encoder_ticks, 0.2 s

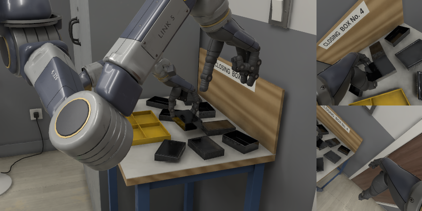R joints 83 80 -46 101 81 -98 11, 417 -416 296, -1 4 -100, 100 0 -1, 94, tips 15 -8 124, 23 100 125, 6 102 125, -10 40 66, -21 39 60. L joints -65 55 62 79 -45 -69 -4, 561 -41 64, -1 -3 -100, -100 9 1, 58, tips 15 -10 125, 24 -83 125, 6 -84 125, -10 -41 58, -22 -41 52. Torso joints 579. Base. Camera -38 -952 514, 45 81 -37, 88 -48 1
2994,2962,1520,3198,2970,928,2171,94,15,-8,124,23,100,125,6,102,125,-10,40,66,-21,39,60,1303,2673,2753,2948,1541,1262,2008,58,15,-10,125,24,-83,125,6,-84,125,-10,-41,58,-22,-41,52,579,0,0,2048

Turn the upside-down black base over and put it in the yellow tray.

2934,2934,1508,3179,2998,918,2269,82,15,-1,124,24,95,125,6,94,125,-10,41,66,-21,39,60,1321,2712,2789,2993,1583,1197,2015,43,16,-24,123,24,-76,125,6,-77,124,-10,-41,58,-22,-42,50,578,0,0,2048
